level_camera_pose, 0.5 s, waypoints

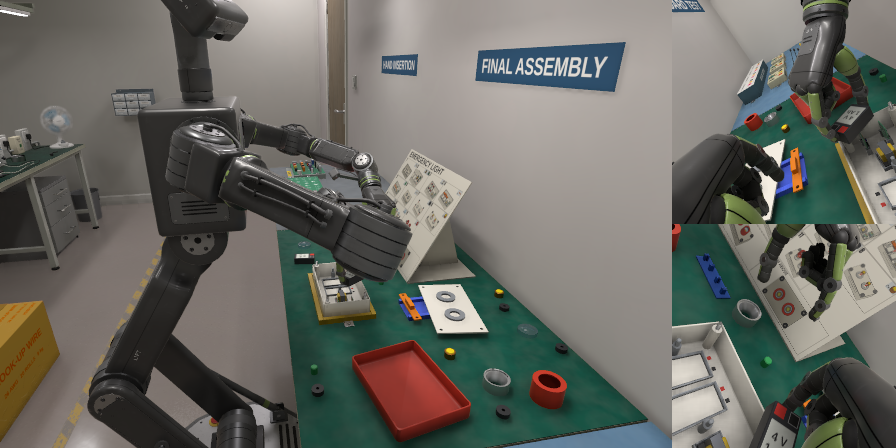R 36 470 870, 0 100 -1, 72 0 69, 37, tips 14 11 124, 15 81 125, 7 45 63, -10 43 56, -22 42 51. L 97 438 1022, -2 95 -32, -31 30 90, 50, tips 15 -2 124, 16 -91 125, 6 -44 74, -10 -40 66, -22 -39 60. Base. Camera 564, 0 37 93, 100 1 0
R509617467500600499572500569037t500500500i500500500m500500500r500500500l500500500 L524609506498595468469530590050t500500500i500500500m500500500r500500500l500500500 B500500500

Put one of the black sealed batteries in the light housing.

R500620484500600500598501518021t501523497i502478496m500499501
